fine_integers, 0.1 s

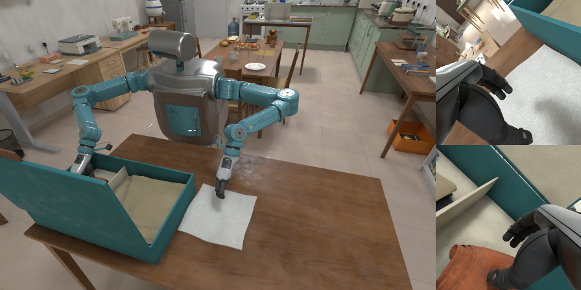R 648 -235 860, 15 0 -99, 99 0 15, 51, tips 15 14 124, 21 80 125, 4 80 125. L 529 347 902, 0 0 -100, -100 0 0, 64, tips 15 -7 124, 21 -86 125, 4 -86 126. Base. Camera 1136 541 1592, -75 -26 -60, -31 95 -2
64761,-23514,85980,21401,21481,1636,5094,1499,1381,12424,2137,7960,12533,418,7990,12547,52861,34739,90229,-22182,22238,12,6429,1491,-700,12446,2135,-8644,12542,424,-8615,12551,0,0,0

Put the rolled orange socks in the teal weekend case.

64917,-23488,85942,21317,21394,1853,5168,1513,1370,12423,2132,7963,12534,423,7979,12543,52867,34736,90235,-22181,22237,12,6442,1498,-676,12444,2128,-8613,12540,428,-8635,12554,-1,1,0
